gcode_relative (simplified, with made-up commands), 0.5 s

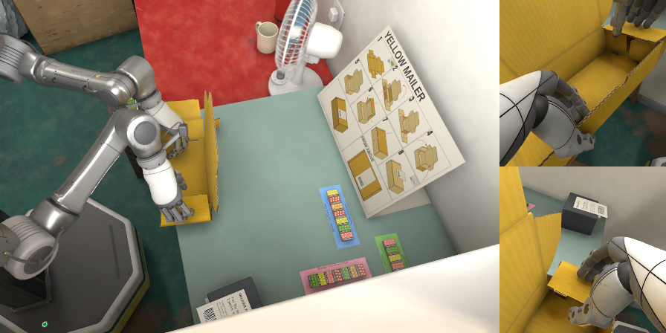R 499 -134 870, 29 7 -96, -13 -99 -11, 50, tips 13 18 134, 25 84 136, 7 84 135, -11 85 131. L 474 54 805, -29 -20 -93, -83 54 14, 27, tips 15 -28 134, 24 -68 134, 6 -73 134, -10 -75 129. Base. Camera 500 -553 1823, 17 43 -89, 96 -29 4

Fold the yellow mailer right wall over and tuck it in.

T1 G91 G1 X0.5 Y6.8 Z-11.8 A0.0 B0.0 C0.0 S49.6
T1 M100 (ring) 0.3 -1.2 -0.3
T2 G91 G1 X-0.4 Y-0.3 Z0.3 A0.0 B0.0 C0.0 S34.4
T2 M100 (thumb) 0.0 7.6 1.1
T2 M100 (index) 0.6 -3.9 1.4
T2 M100 (middle) 0.0 -1.4 1.3
M100 (base) 0.2 -0.2 0.0
